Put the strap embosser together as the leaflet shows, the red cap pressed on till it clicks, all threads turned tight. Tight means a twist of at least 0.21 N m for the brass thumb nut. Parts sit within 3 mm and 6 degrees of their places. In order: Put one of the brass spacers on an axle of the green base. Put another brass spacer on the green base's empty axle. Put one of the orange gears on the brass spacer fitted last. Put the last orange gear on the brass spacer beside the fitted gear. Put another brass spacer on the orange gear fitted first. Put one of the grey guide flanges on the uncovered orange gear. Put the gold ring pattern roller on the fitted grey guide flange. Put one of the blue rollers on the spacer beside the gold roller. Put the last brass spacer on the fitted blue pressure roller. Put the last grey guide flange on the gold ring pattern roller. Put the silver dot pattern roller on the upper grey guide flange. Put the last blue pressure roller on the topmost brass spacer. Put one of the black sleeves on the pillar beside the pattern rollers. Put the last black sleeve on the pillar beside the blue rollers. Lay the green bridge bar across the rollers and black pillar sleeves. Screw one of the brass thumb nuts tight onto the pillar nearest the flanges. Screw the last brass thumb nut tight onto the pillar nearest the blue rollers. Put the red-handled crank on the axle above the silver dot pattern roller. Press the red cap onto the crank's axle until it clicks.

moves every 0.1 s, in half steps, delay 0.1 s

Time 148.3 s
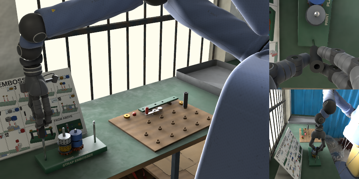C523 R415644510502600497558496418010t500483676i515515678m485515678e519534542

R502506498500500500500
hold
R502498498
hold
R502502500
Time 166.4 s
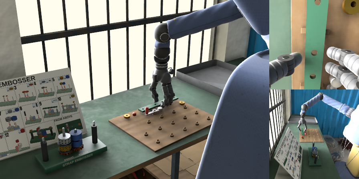C523 R532681630500600500562500421042t500467677i515532678m485532678e632556613

hold
hold
Rt500505500i500496500m500495500
Ri500495500m500494500
Rt500506500i500495500m500494500
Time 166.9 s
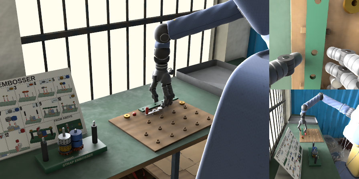C523 R532681630500600500562500421036t500470677i515529678m485528678e632556613

Rt500505500i500495500m500494500
Rt500505500i500495500m500494500
Rt500500499i500495500m500499500
Rt500503499i500499500m500497499
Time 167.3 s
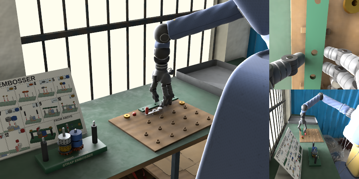C523 R532681630500600500562500421030t500473677i515525679m485525679e632556613

Rt500508497i500496498m500494497
Rt500513496i500493497m500490497
R500494498t500513496i500491497m500490497
R502484498
R499470496m500490497
R492452487
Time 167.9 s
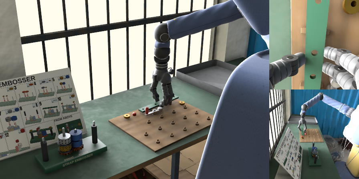C523 R532679630500600500562500421027t500475676i515524678m485524678e633555612

R479440475
R455444449e464472492
R432460423i500490497m500493498e438476493
R417474407t500505499i500495499m500496499e421480491
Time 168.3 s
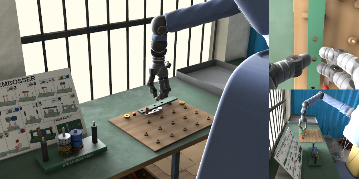C523 R523669620500600500562500421008t500486673i515516676m485515675e626549610

R416476405500502500500t500496504i500502503m500503503
R439480427500502500500t500497504i500501503m500501503
R474490466t500499503i500500502m500500502
Rt500503500i500496500m500496500
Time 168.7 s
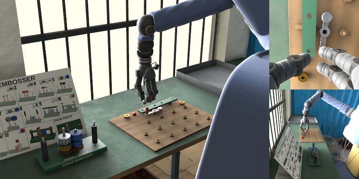C523 R511666606500600501561500421010t500484677i515517678m485515678e614546609

Rt500505500i500495500m500495500
R499496496500500500500t500505500i500495500m500495500
R497496494t500504500i500495500m500495500
R497496496502502500500t500494500i500504500m500505500
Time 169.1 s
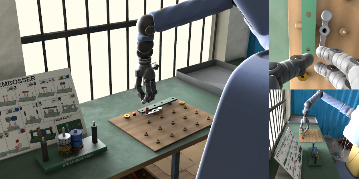C523 R510666606500600501561500421000t500489676i515511678m485509678e614546609

R504498501502516500500t500485500i500514500m500515500
R509498505500534500500t500479500i500520500m500519500
R512500510500554500500t500484500i500516500m500517500
R513500514500568500500e514520508
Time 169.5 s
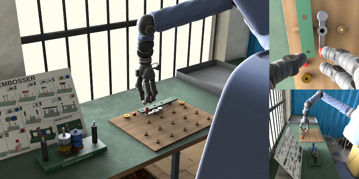C523 R512666608500600501535500406037t500469677i515529678m485528678e616548610

R515500516500576500500e516520507
R517498515500578500500e519514507
R517498513500578500500e512492498
R517500513502578500500e510492498
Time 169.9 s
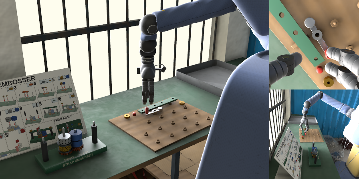C523 R516666612500600500478500402042t500467677i515531678m485532678e619549610

R517498513502578498500e513510504
R517500515500578500500e518524509
R517502517500580500500e520524509
R517500515500580500500e517514505
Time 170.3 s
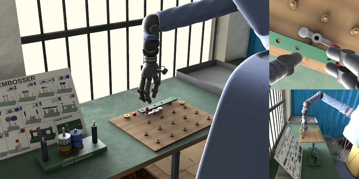C523 R520667616500600500428500431042t500467677i515531678m485532678e623551611

R515498514500578500500e510494498
R515498514502578500500e512494498
R517498513502578500500e515510504
R519502515500578500500e517522507
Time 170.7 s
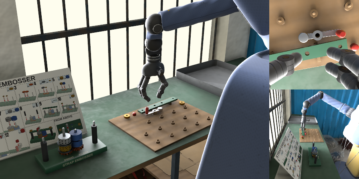C523 R522667618500600500403500475042t500467677i515531678m485532678e626551611

R517500517500578500500
R515500516502578500500e515516505
R515498514502578500500e510494498
R516498511500578500500e510492496
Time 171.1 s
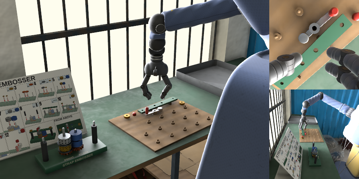C523 R526668623500600500408500538042t500467677i515531678m485532678e630553612

R516502511500576500500e513510502
R517508513500568500500e514526508
R512516510500552500500e507522507
R505518505502534500500e499520506
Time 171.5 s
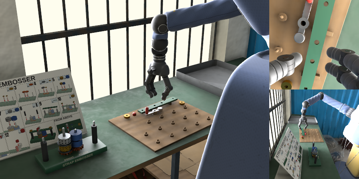C523 R529670626500600499431500572042t500467677i515531678m485532678e633555612

R502512500502518500500
hold
R502498498500500500500
hold
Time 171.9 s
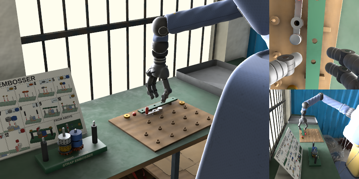C523 R529672626500600500437500578042t500467677i515531678m485532678e633556613

R500500498
R502520498
R504538497
R504542497
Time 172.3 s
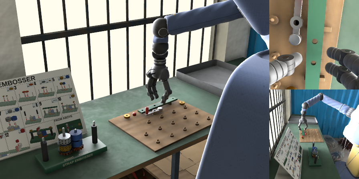C523 R530678626500600500437500578042t500467677i515531678m485532678e633559613

R502530498
R500514498
R499502496
R499498496500498500500
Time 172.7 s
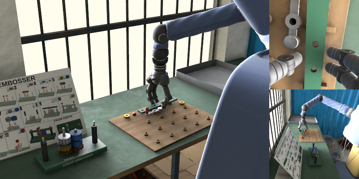C523 R530681626500600500437500577042t500467677i515531678m485532678e632561614

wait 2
R500496498
hold
R502496498
R504496499
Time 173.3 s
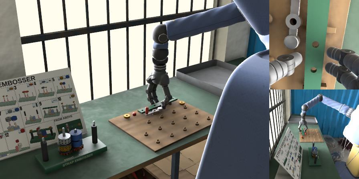C523 R530681626500600500436500577042t500467677i515531678m485532678e632561614

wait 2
R499496496
hold
Rt500505500i500495500m500495500
hold
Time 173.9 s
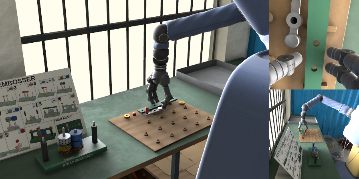C523 R530681626500600500436500577042t500467677i515531678m485532678e633561614

Rt500505500i500495500m500495500
Rt500505500i500495500m500495500
Rt500505500i500499500m500495500
Rt500505500m500501500
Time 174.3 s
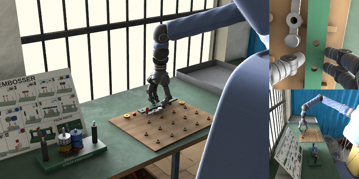C523 R530681626500600500436500577029t500474677i515527678m485526678e633561614

Rt500503499i500497499m500498499
Rt500506497i500492498m500494498
Rt500510496i500489497m500489497
hold
R500492498t500511496i500490497
R502480498e502492498
R499464496e501484496
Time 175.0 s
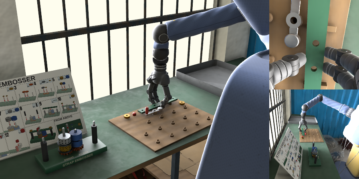C523 R530681626500600500436500577027t500475676i515525678m485525678e633561614

R495444493500498500500e499472492
R485426482500488500500
R467416461500468500500
R445428439500450500500t500505499i500496500m500494499
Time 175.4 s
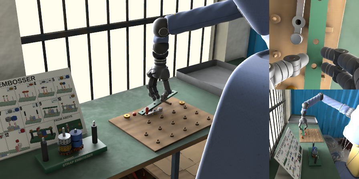C523 R527666623499600500428500570009t500485673i515517675m485517676e632553612

R429454421500434498500t500503500i500497500e431458486
R424474416500430498500t500496505i500501503m500501503e420466485
R450486444500454500500t500496504i500500502m500501502e450482491
R482492479t500498503i500499502m500499502e484500499
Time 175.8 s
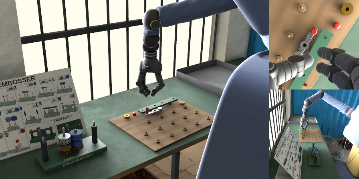C523 R513660608501600501406500533010t500484676i515516678m485517678e618545608

R504496499498498500500t500504501i500496501m500496501
R504498499i500496500m500496500
Rt500505500i500495500m500495500
Rt500505500i500494500m500494500
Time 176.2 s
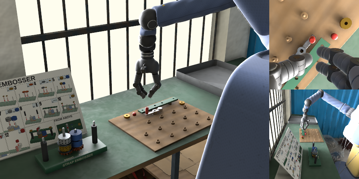C523 R514660608500600500405501532002t500488677i515512678m485512678e618545609

Ri500495500
Rt500503499i500498499m500498499
Rt500507497i500495498m500495498
R509504507500508500500t500502498i500500499m500500499
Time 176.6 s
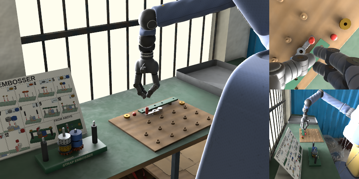C523 R514660608500600500405501532000t500492676i515507678m485508678e618545609

R520512521500520500500t500488500i500512500m500511500
R537524536500536500500t500478501i500516500m500516500
R547532551502548500500t500478501i500520501m500520501
R554536555502552500500t500484501i500516501m500516501e549536514
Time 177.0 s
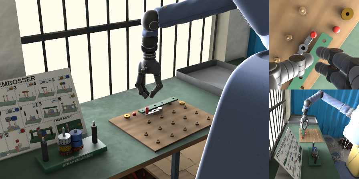C523 R521665615500600499416501554024t500475677i515521678m485521678e625551611

R552534552502550500500t500492500e544532511
R540526542502540500500e536528508
R529520529502530500500e525524506
R517510515502516500500
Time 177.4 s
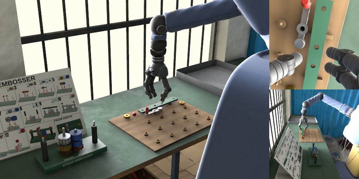C523 R529671625500600500434500575042t500467677i515531678m485531678e633556612

R507502503500506500500
R500496498
hold
R500496498502500500500
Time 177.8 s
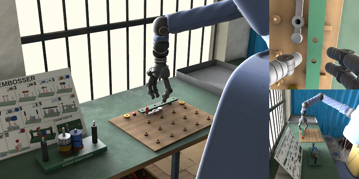C523 R530672626500600500438500578042t500467677i515531678m485531678e634557613

hold
R499504496
R499524496
R502540498
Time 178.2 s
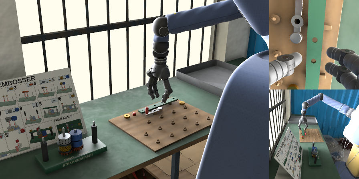C523 R530674626500600500438500578042t500467677i515531678m485531678e633558613

R502540500
R502528498
R499512496
hold
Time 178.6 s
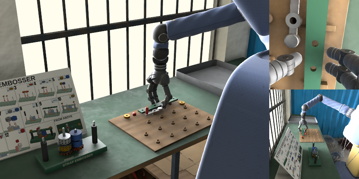C523 R530681626500600500438500578042t500467677i515531678m485531678e632562614

hold
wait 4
R497498496
hold
hold
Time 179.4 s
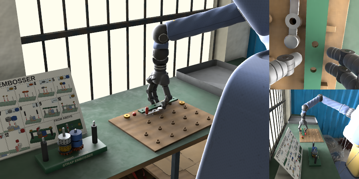C523 R530681626500600500438500578042t500467677i515531678m485531678e632562614

hold
Rt500505500i500494500m500494500
hold
Rt500505500i500494500m500494500
Rt500505500i500494500m500494500
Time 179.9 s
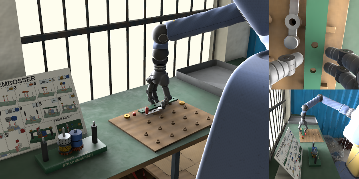C523 R530681626500600500438500578033t500471677i515527678m485527678e632562614

Rt500505500i500494500m500494500
Rt500501500i500499500m500499500
Rt500508497i500493497m500494497
Rt500516494i500487495m500488495
Rt500521491i500483493m500483493
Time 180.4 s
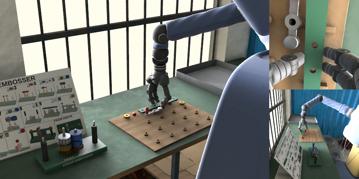C523 R530681626500600500438500578028t500474677i515524678m485524678e632562614

Ri500484494m500484494
Rt500521492i500483494m500483494
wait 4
R502494498
hold
hold
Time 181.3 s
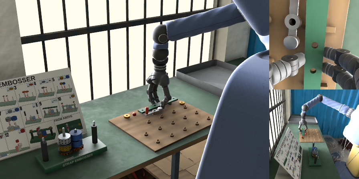C523 R530681626500600500438500578026t500475676i515523678m485523678e633562614

hold
R499488496e498492498
R499482496
R497474496
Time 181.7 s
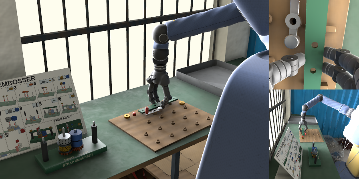C523 R530680626500600500438500578026t500475676i515523678m485523678e632560614

R498470498
R500462498
R502462498
hold
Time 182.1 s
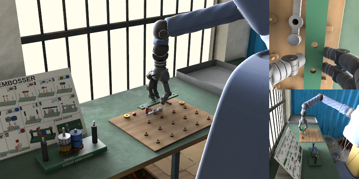C523 R530674626500600500438500578026t500475676i515523678m485523678e633558613

R499488496
hold
hold
R500482498500498500500
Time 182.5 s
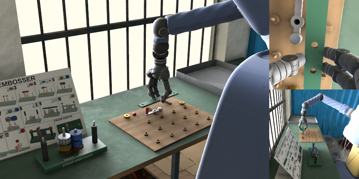C523 R530674626500600500438500578026t500475676i515523678m485523678e633557613

R497466494500496500500
R489452486500490500500
R479446473500482500500e480470491
R460452456500466500500e464466490
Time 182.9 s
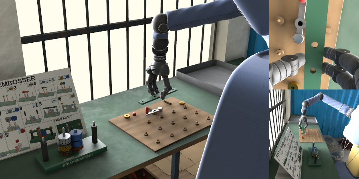C523 R527665623500600500430500571026t500475676i515523678m485523678e632553612

R445462441500450500500e450470491
R439476431500442500500e442478492
R439480431500442500500e439480490
R439482429498442500500e437482491
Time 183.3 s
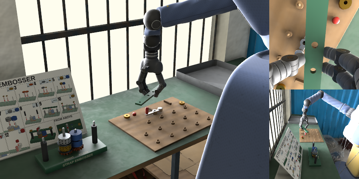C523 R514660609500600501407500537026t500475676i515523678m485523678e620547609

R439482429498442500500e437482489
R437482430500442500500e434480485
R437484430500442500500e434480483
R437482430498440500500e434480481
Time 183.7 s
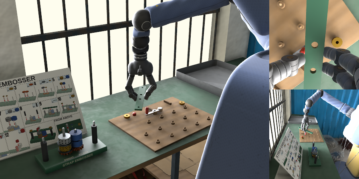C523 R501658594501600500400501494026t500475676i515523678m485523678e606542606

R439482429498440500500e435482479
R439484429500442502500e435482477
R439484427500442502500e432482473
R439482429498442500500e432482471
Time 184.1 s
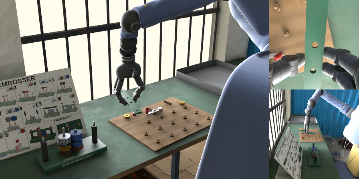C523 R489656582500600501410500457026t500475676i515523678m485523678e591536600

R439484431498442500500e431482467
R437482432500442502500e433482465
R439482429500442502500e433482463
R439482429498442500500e432482461
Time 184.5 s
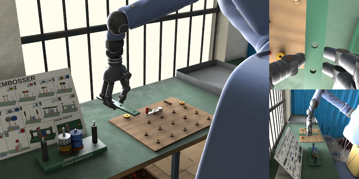C523 R475653565500600500440500420026t500475676i515523678m485523678e577532592

R439482429498442500500e432482457
R437484430500442500500e433484455
R439484429500442502500e435484451
R437482430500442502500e436484448
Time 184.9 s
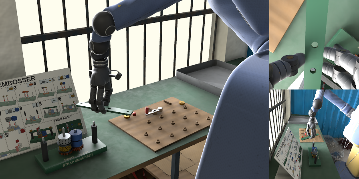C523 R463651553500600500475500403026t500475676i515523678m485523678e562527582

R439482429500442500500e438484446
R439482429500442500500e437484442
R439484429498442500500e439486440
R437484430498442502500e440486437
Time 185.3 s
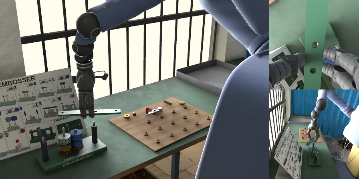C523 R448648536501600500523500403026t500475676i515523678m485523678e549523569

R440484433500444502500e444486437
R447486438500448502500e449490440
R457494449500458500500e457498451
R472506466500472502500e468506469
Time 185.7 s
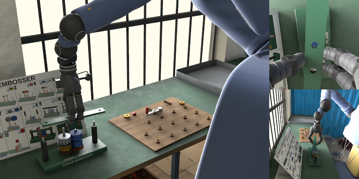C523 R438647525501600500555500416026t500475676i515523678m485523678e538520556

R485514482500486502500e480512487
R497512492e490512500
Re496508503
hold
